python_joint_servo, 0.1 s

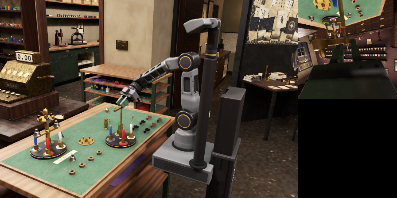R joints 7 -2 126 63 60 68, 436 102 251, 28 74 -61, -94 35 -1, 23. Torso joints 526. Base. Camera -301 1276 731, 41 -86 -30, -90 -44 4
arm.servo_j([0.114, -0.034, 2.198, 1.093, 1.044, 1.179])
arm.gripper.move(0.023)
torso.move(0.526)
base.move(0.000, 0.000, 0.000)

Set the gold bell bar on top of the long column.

arm.servo_j([0.115, -0.029, 2.210, 1.102, 1.037, 1.161])
arm.gripper.move(0.000)
